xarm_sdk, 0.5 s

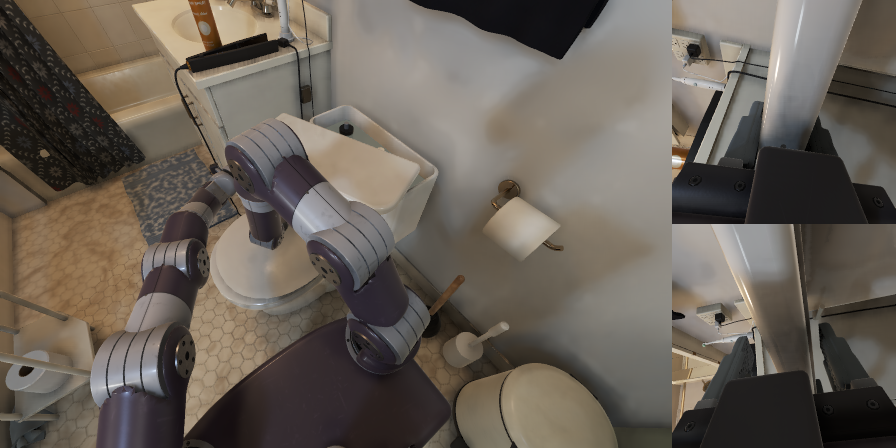R 509 -298 287, 60 -80 -2, 0 2 -100, 70. L 667 -261 278, 43 -90 1, 0 -1 -100, 42. Camera 2 -44 804, 48 -34 -81, -58 -81 0
right.set_servo_cartesian([508.8, -297.6, 287.0, -91.1, 0.7, -143.0])
right.set_gripper_position(632)
left.set_servo_cartesian([667.3, -260.9, 277.9, -89.4, -0.5, -154.8])
left.set_gripper_position(380)

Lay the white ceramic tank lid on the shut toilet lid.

right.set_servo_cartesian([402.9, -308.9, 285.5, -89.8, 0.3, -161.5])
left.set_servo_cartesian([667.2, -261.0, 280.9, -89.3, 0.0, -154.7])
left.set_gripper_position(291)
